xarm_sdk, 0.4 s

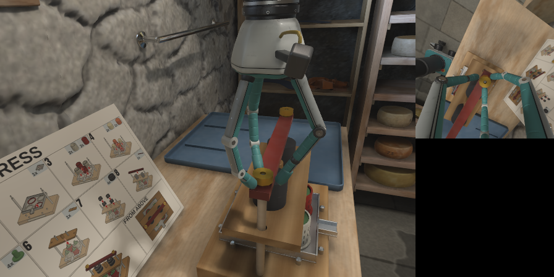R 468 290 234, 1 0 -100, 100 -8 1, 32, tips 0 -22 198, 20 11 198, -19 11 198. Base. Camera 428 622 453, 31 -85 -43, -95 -31 -6
arm.set_servo_cartesian([468.2, 290.1, 233.8, 179.7, -0.2, 85.5])
arm.set_gripper_position(155)
arm.move_thumb(0.0, -22.4, 198.1)
arm.move_index(19.6, 10.7, 198.4)
arm.move_middle(-19.5, 11.0, 198.5)
base.move(0.0, 0.0, 0.0)

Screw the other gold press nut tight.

arm.set_servo_cartesian([468.4, 289.7, 233.2, 179.7, 0.2, 146.6])
arm.set_gripper_position(186)
arm.move_thumb(0.0, -25.4, 199.1)
arm.move_index(21.9, 12.3, 199.3)
arm.move_middle(-21.7, 12.5, 198.9)
base.move(0.2, 0.0, 0.0)
